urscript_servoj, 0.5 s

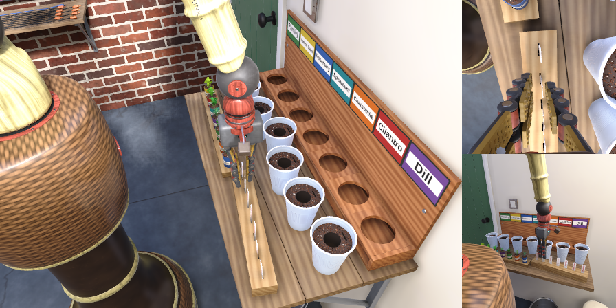R joints 32 25 39 98 0 17 -99, 439 -256 100, 0 0 -100, 92 -39 0, 16. Torso joints 419. Base. Camera 168 -741 722, 32 64 -70, 86 -50 -6
servoj([0.5609, 0.4389, 0.6834, 1.7163, 0.0020, 0.2991, -1.7311])
rq_move(224)
set_torso([0.419])
set_base([0.000, 0.000, 0.0000])

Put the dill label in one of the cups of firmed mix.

servoj([0.5618, 0.4552, 0.6910, 1.7067, 0.0028, 0.2830, -1.7328])
rq_move(255)
